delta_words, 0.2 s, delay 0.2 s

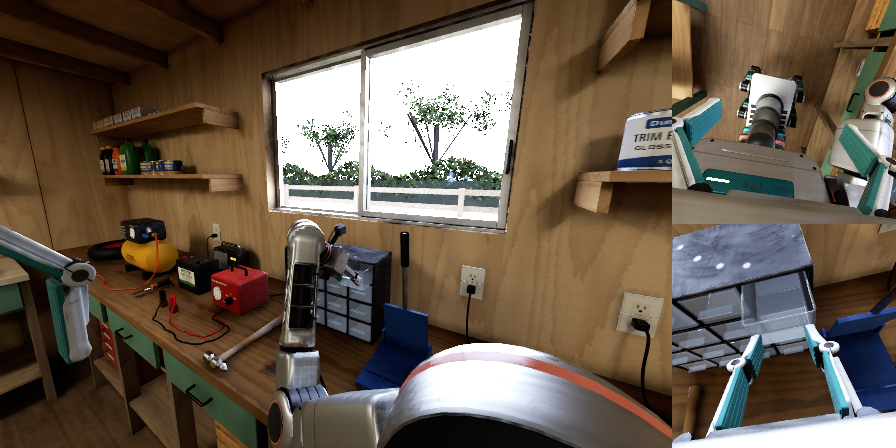R 36 311 738, 41 64 65, 84 0 -54, 55. L -235 130 99, 0 100 0, 53 0 85, 144. Camera 579, 0 19 98, 100 0 0

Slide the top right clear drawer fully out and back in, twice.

R left 32 near 52 tipaway 0 close 9 L right 0 tipaway 0
